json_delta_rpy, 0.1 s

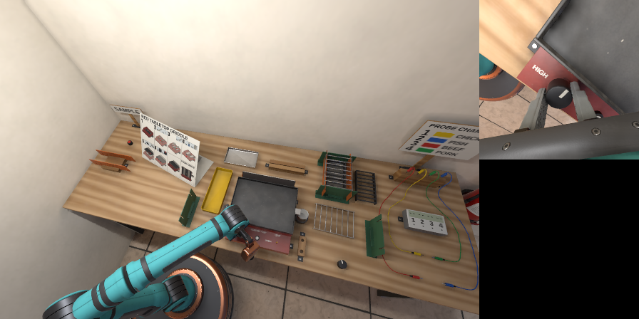R 419 -267 937, 0 0 -100, 87 -49 0, 35. Base. Camera 240 -417 1957, 46 24 -86, 35 -94 -7

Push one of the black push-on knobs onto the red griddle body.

{"arm": {"position": {"x": 0.0, "y": 0.0, "z": -4.2}, "grip": 0.23}}
